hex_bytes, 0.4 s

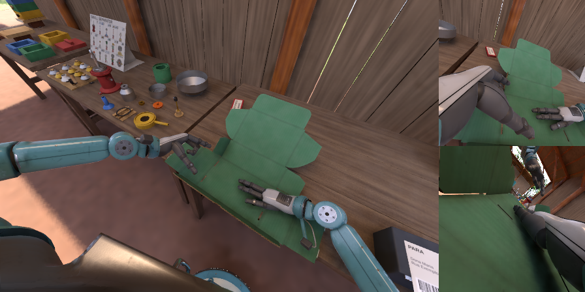R 146 601 236, -29 93 24, -77 -38 51, 30, tips 55 104 75, 26 143 97, 4 154 102. L -57 437 323, 80 49 -34, -31 -13 -94, 72, tips 15 12 123, 16 -106 124, 6 -44 75. Base. Head 20 50. Camera 1332, 0 76 64, 100 0 0

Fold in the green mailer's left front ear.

800800800800800800D8C8008008007FD80E7F78008008006F778E6A08AC811A67411800800800800800800800800800800800800800800
